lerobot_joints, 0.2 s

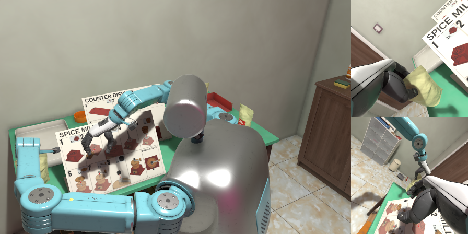R joints 108 28 -77 114 69 -71 48, 500 12 243, 10 9 -99, 73 67 14, 52, tips 15 14 124, 21 80 125, 4 80 126. L joints 112 36 -97 78 83 -40 19, 709 147 206, 23 -13 -97, -85 47 -26, 18, tips 15 -30 123, 21 -62 124, 4 -63 124. Torso joints 205. Base. Camera -164 752 936, 37 -79 -49, -90 -43 2
{"right_j1.pos": 108.5, "right_j2.pos": 27.8, "right_j3.pos": -76.7, "right_j4.pos": 114.1, "right_j5.pos": 69.0, "right_j6.pos": -71.0, "right_j7.pos": 47.9, "right_grip.pos": 54, "right_thumb_x.pos": 15.1, "right_thumb_y.pos": 13.6, "right_thumb_z.pos": 124.4, "right_index_x.pos": 21.1, "right_index_y.pos": 80.1, "right_index_z.pos": 125.5, "right_middle_x.pos": 4.0, "right_middle_y.pos": 80.1, "right_middle_z.pos": 125.5, "left_j1.pos": 112.4, "left_j2.pos": 36.2, "left_j3.pos": -97.1, "left_j4.pos": 77.9, "left_j5.pos": 82.8, "left_j6.pos": -39.9, "left_j7.pos": 19.3, "left_grip.pos": 18, "left_thumb_x.pos": 15.3, "left_thumb_y.pos": -30.2, "left_thumb_z.pos": 123.1, "left_index_x.pos": 21.1, "left_index_y.pos": -62.3, "left_index_z.pos": 124.3, "left_middle_x.pos": 4.2, "left_middle_y.pos": -63.5, "left_middle_z.pos": 124.2, "t1.pos": 205.4, "forward.pos": 0.0, "left.pos": 0.0, "turn_left.pos": 0.0}

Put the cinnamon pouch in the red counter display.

{"right_j1.pos": 108.5, "right_j2.pos": 27.8, "right_j3.pos": -76.7, "right_j4.pos": 114.2, "right_j5.pos": 69.0, "right_j6.pos": -71.0, "right_j7.pos": 47.9, "right_grip.pos": 54, "right_thumb_x.pos": 15.1, "right_thumb_y.pos": 12.9, "right_thumb_z.pos": 124.8, "right_index_x.pos": 21.1, "right_index_y.pos": 80.3, "right_index_z.pos": 125.5, "right_middle_x.pos": 4.0, "right_middle_y.pos": 80.0, "right_middle_z.pos": 125.5, "left_j1.pos": 112.4, "left_j2.pos": 36.1, "left_j3.pos": -97.2, "left_j4.pos": 78.1, "left_j5.pos": 82.6, "left_j6.pos": -39.9, "left_j7.pos": 19.7, "left_grip.pos": 3, "left_thumb_x.pos": 17.7, "left_thumb_y.pos": -55.2, "left_thumb_z.pos": 113.1, "left_index_x.pos": 20.6, "left_index_y.pos": -45.5, "left_index_z.pos": 117.9, "left_middle_x.pos": 4.8, "left_middle_y.pos": -55.4, "left_middle_z.pos": 120.9, "t1.pos": 205.4, "forward.pos": 0.1, "left.pos": -0.1, "turn_left.pos": 0.0}
